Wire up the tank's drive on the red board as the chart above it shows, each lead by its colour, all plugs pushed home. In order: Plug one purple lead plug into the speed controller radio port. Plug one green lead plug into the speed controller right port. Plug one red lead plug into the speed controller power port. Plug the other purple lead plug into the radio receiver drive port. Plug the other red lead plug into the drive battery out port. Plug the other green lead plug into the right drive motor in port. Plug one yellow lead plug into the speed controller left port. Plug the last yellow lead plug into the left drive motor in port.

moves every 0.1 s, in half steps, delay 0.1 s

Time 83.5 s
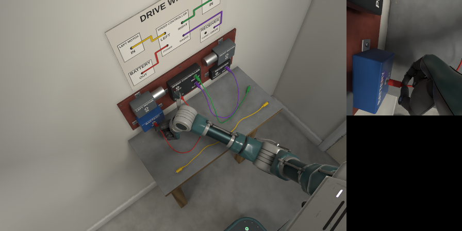C563 R458755361411546497544587524000t515537606i519552608m507545563r490543556l478541551e562726318

R491494512
R490494514
R490494514
R491496510
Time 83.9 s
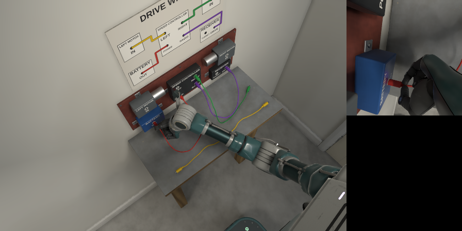C563 R457754362411546497544587524000t515537606i519552608m507545563r490543556l478541551e561725319

hold
hold
R497496503
R501498498
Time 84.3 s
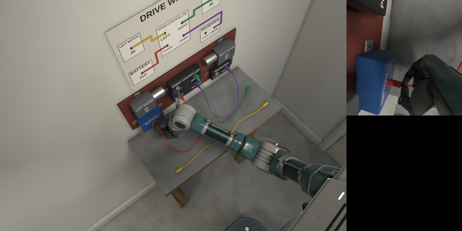C563 R457754362411546497544587524000t515537606i519552608m507545563r490543556l478541551e561725319

R501500496
R502498494i503488492
R501498496t503508496i501494495m500500502r500499502l501500501
R501498498t502499499i500505498m500499504r501497504l501499503
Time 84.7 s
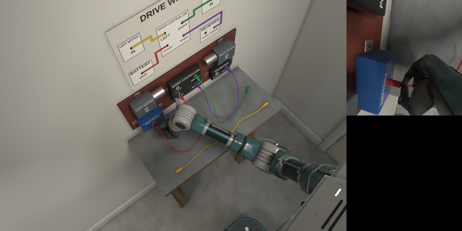C563 R458755362411546497544587525000t516537606i519552608m507545563r490543557l478541551e561726319

Rt502492501i499512500m499499510r500498508l501498507
R502498499t501490502i498513501m500499505r500499507
R511494499m500500503
R524488496t500497500m500500502r500500502l500500502
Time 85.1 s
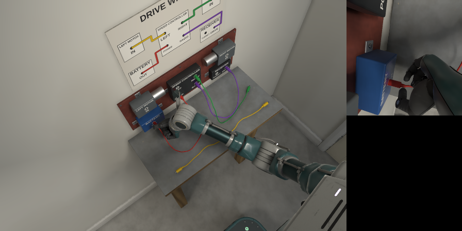C563 R458754362411546497544587525012t517528607i517565608m507544570r490540565l479539558e562726319

R548480490m500500504r500500501e546510506
R575474483i500500499r500500501l500500501
R599470485m500500502
R611468495501498498500i500499500
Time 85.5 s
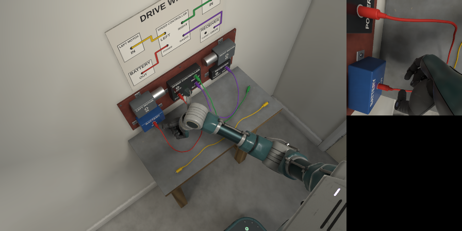C563 R474749360411546498544586525012t517528607i517566607m507544574r490540566l478539559e576730319

R616470506506488491500
R615474519515474483500e596474534
R611478528522458473500
R607480535528448464500
